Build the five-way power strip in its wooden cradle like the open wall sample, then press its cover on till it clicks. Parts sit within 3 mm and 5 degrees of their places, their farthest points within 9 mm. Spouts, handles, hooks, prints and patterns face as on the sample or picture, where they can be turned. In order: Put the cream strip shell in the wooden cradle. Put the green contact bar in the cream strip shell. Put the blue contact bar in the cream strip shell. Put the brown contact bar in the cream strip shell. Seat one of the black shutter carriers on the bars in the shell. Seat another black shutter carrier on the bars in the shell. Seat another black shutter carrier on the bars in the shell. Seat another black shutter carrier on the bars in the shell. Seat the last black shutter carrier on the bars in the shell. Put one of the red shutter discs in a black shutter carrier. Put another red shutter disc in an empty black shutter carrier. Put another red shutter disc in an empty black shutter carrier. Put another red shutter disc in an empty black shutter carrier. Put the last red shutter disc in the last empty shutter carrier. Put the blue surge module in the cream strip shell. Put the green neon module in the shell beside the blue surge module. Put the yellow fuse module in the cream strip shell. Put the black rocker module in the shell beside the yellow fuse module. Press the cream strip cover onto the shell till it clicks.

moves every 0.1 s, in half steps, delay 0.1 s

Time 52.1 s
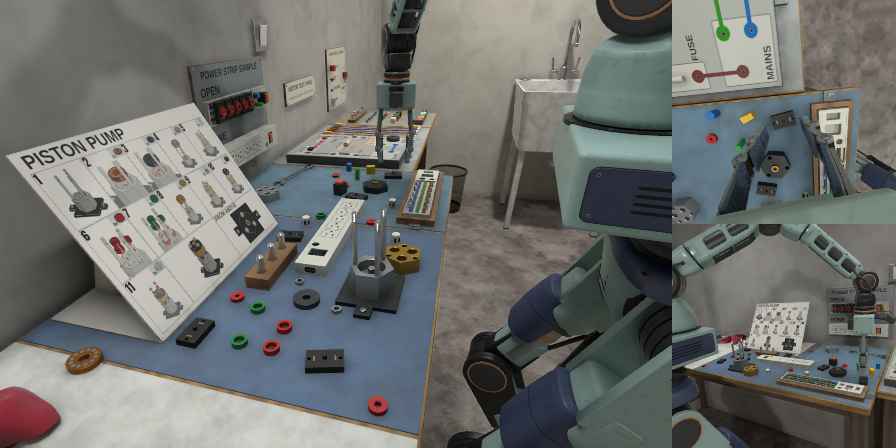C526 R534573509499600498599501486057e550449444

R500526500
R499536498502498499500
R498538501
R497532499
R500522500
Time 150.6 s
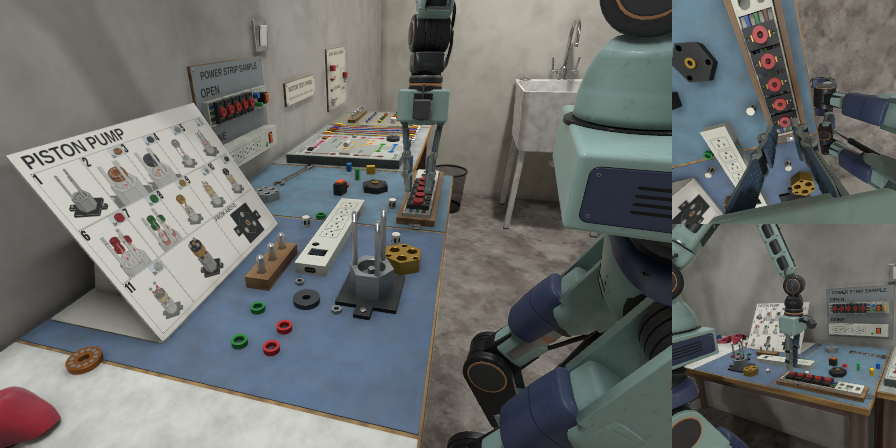C526 R539568448495599487596501472026e551422420

R464462577508488498500
R459476593510486497500
R458484596508484498500
R458490596508484498500
R458492596510486497500
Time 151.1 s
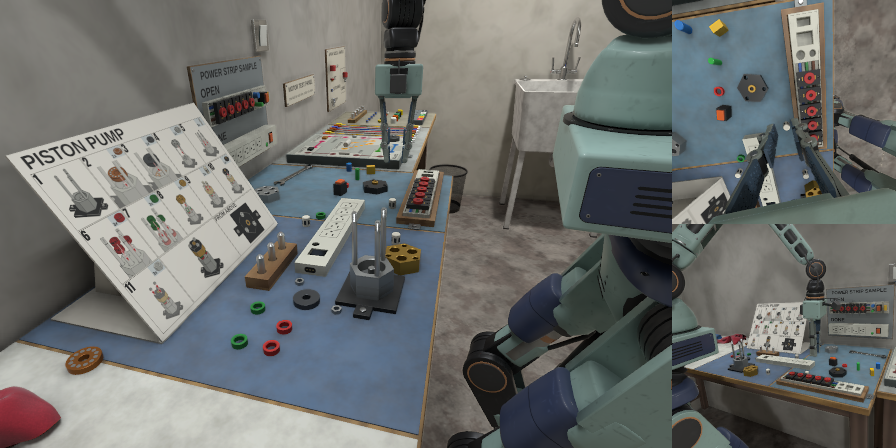C526 R529559470498600494599501484026e548423419

R455494595511486499500
R456496597512486501500
R458500596512486501500
R458502596512484501500
R456504597512484501500
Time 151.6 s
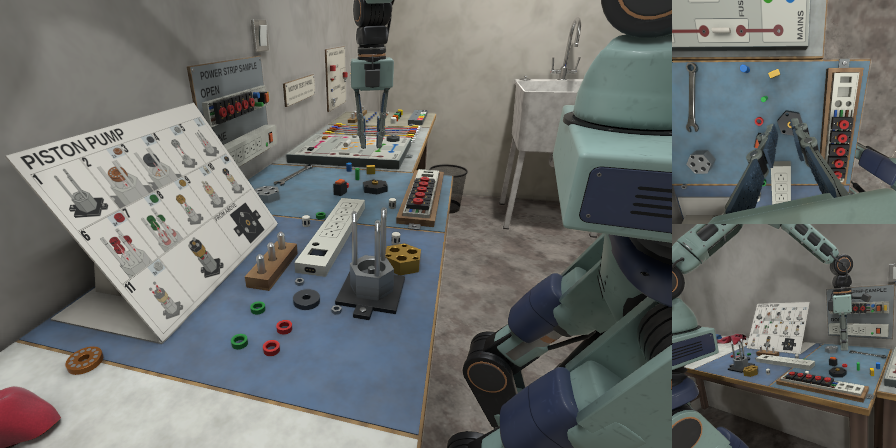C526 R517558496499600502600501498026e542435428

R457508594512486501500
R457514590510486502500
R464522582510488502500
R475534559507492501500
R485542534505496502500
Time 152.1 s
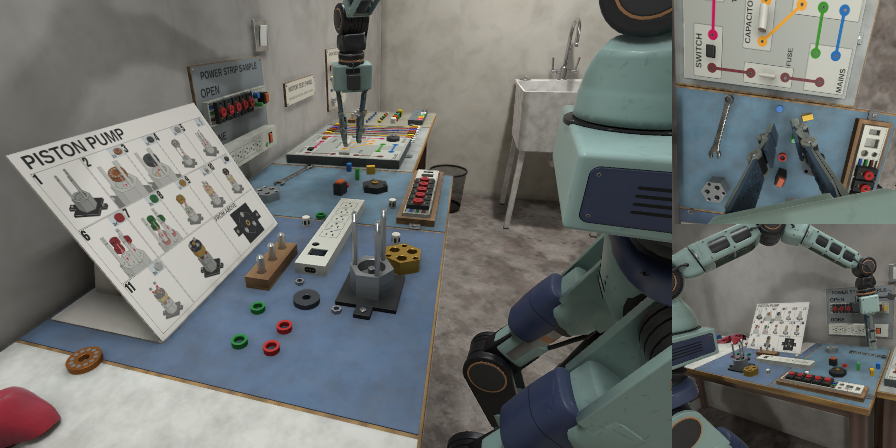C526 R506562520498599510599501510026e539454439

R493536517
R497524508
hold
hold
hold
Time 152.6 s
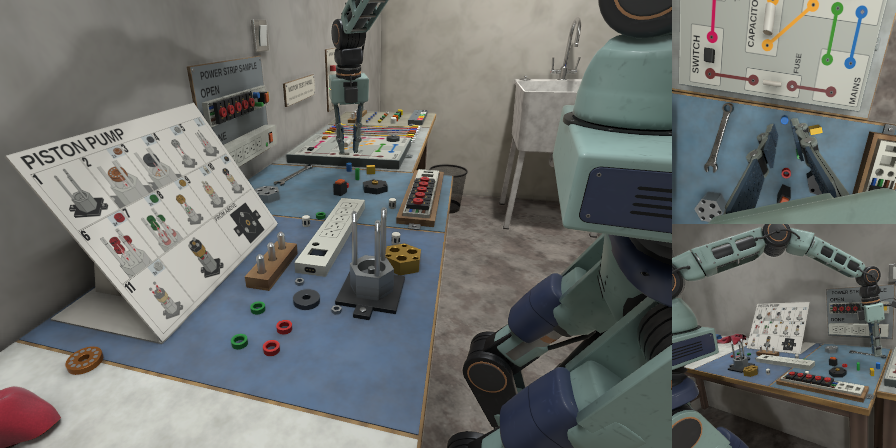C526 R505569523498599512599501511026e538463443

R500500500
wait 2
R500508500
R501518502
R499528503
R500532504
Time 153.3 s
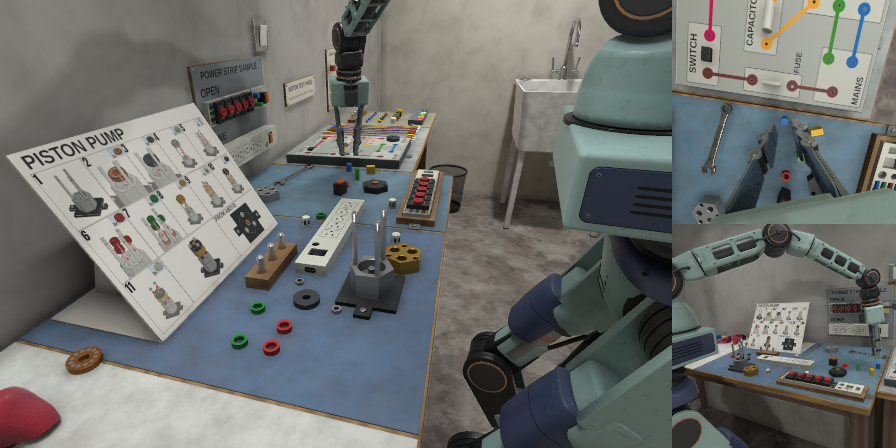C526 R505571524497599512599501511026e538464443

R500534504
R500532504
R498526501
R498516501
R500508500
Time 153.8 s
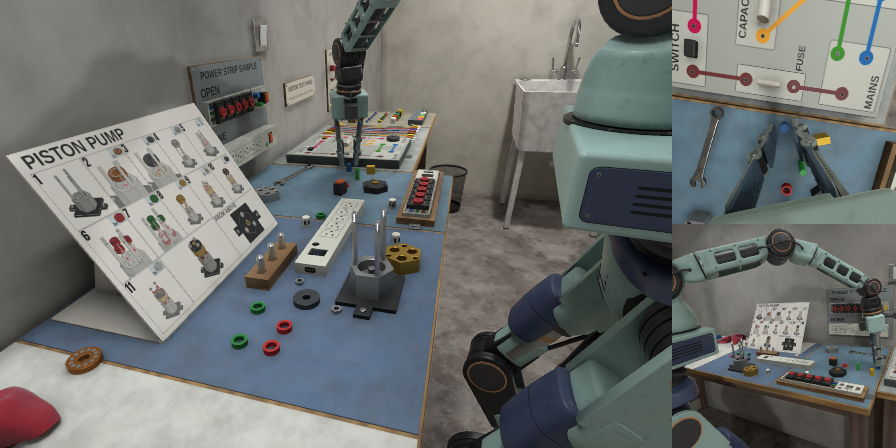C526 R504579525498599512599501511026e538471445

hold
hold
R500500500500500500483
hold
hold
hold
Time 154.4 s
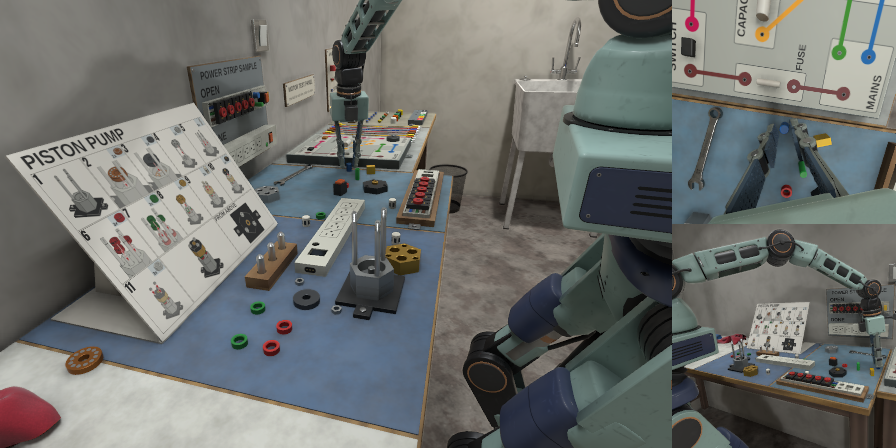C526 R504580525497599512599501511019e538471445

hold
hold
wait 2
R500488500
R501472497
R503446492
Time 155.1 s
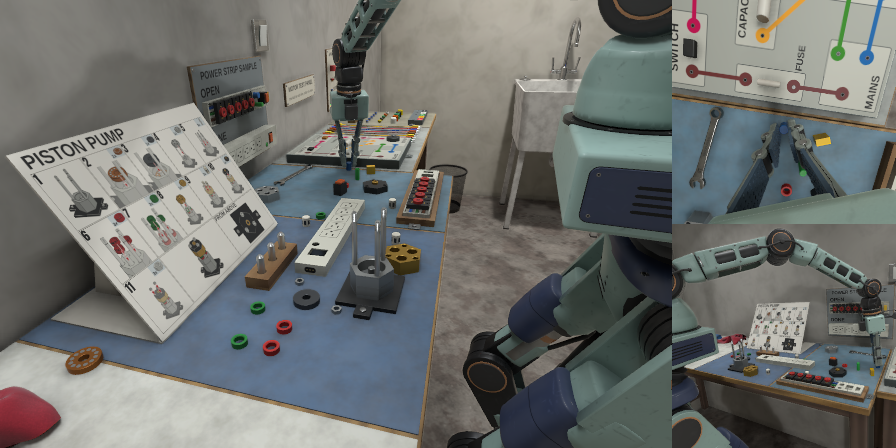C526 R504578525497599512599501511014e538471445

R508428485500502500500
R529422473499508498500
R551432458497512499500
R571456445498518501500
R584480439499522498500
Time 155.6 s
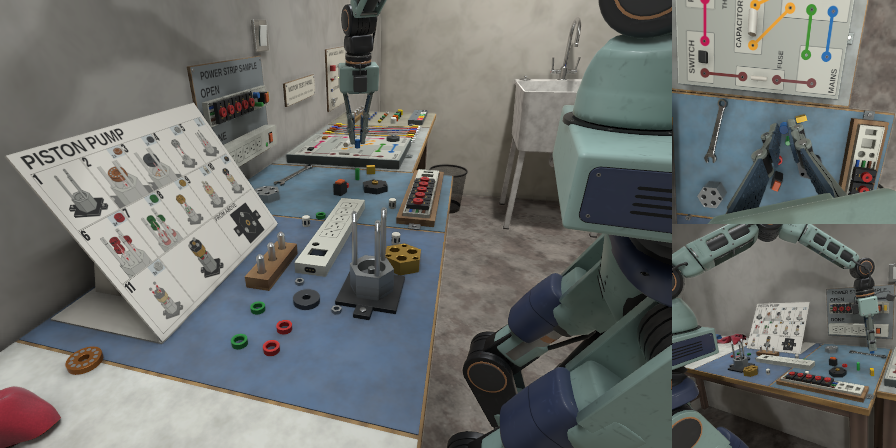C526 R512560517498599512600502505014e540451438

R587496437499524498500
R589500437497524499500
R591504436497524499500
R589508437497524499500
R581522443499522498500
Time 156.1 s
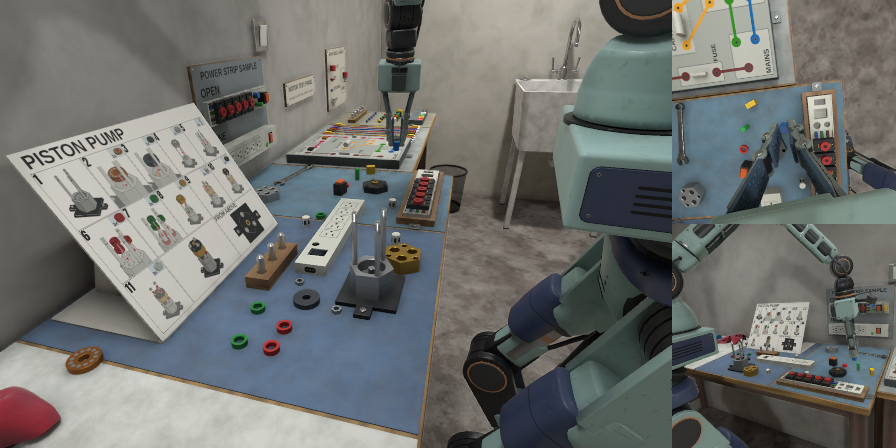C526 R537560500500599512598502482014e547432429

R569536451499518498500
R542550468499512498500
R520554486
R506544495
R502528499
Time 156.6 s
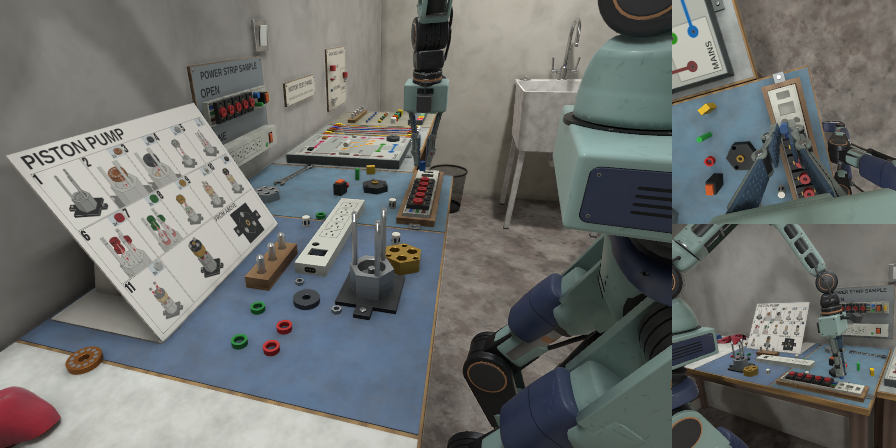C526 R550571491503599511596501471014e551431430

R500512500
hold
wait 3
R500502500
R498504501
R498508501
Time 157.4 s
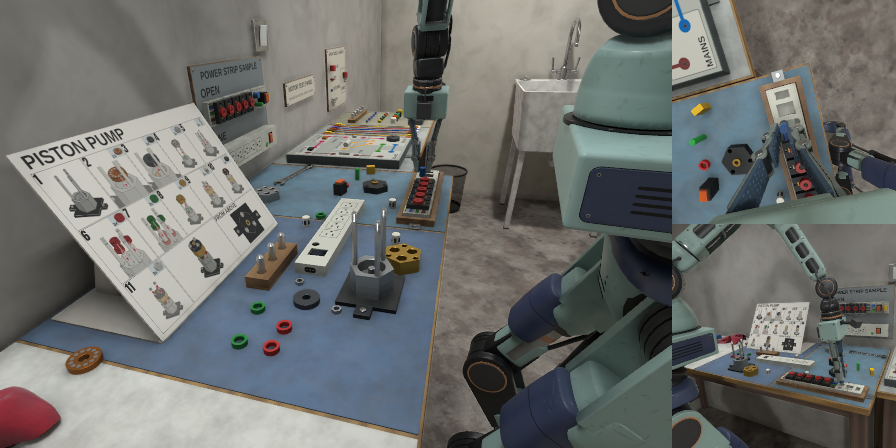C526 R550574490503599512596501471014e551433432

R500510500
R500510500
R500508500
R500508500
R500508500
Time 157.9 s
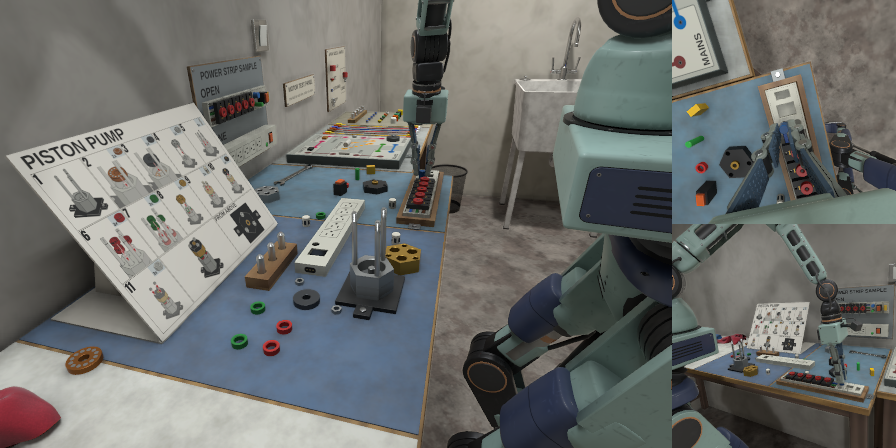C526 R550576491503599512596501471014e550435433

R500506500
R500504500
R500504500
hold
hold
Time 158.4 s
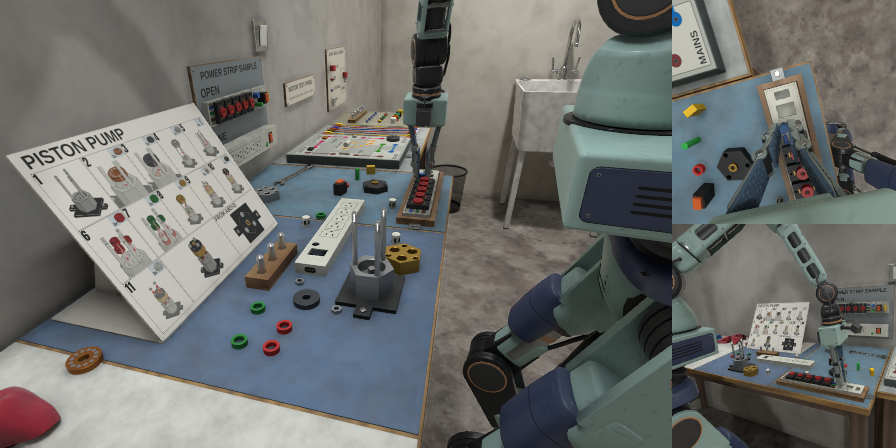C526 R550578491503599512596501471014e550436434

R500502500500500500510
R500502500500500500506
hold
hold
R500498500
hold
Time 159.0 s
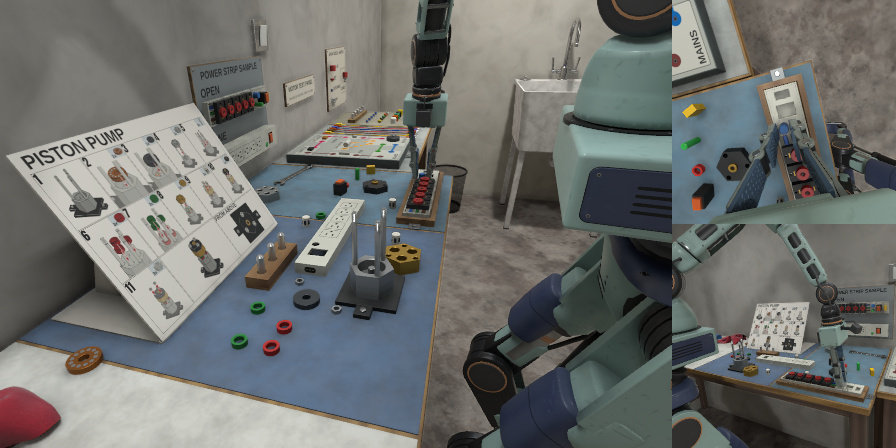C526 R550578491503599512596501471021e550436434

hold
hold
R500490500
R498476501
R496454502
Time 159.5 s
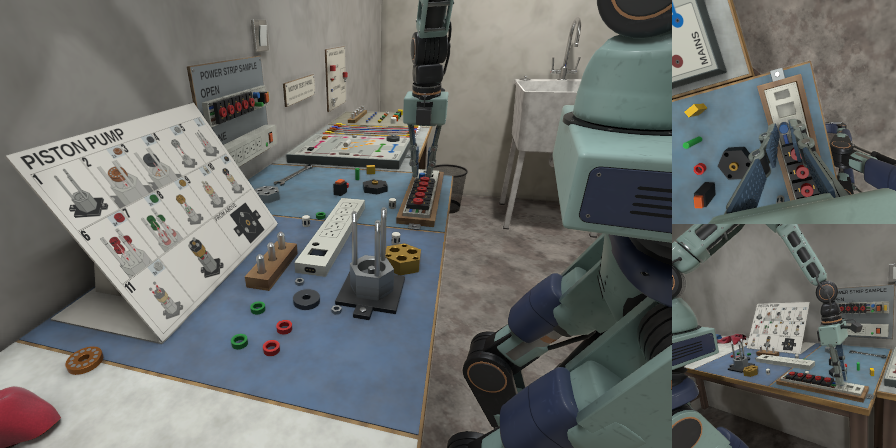C526 R550576491503599512596501471021e550435434

R491440504498500501500
R465438515496496502500
R435446527494492501500
R416462532492490502500
R410476535492490502500
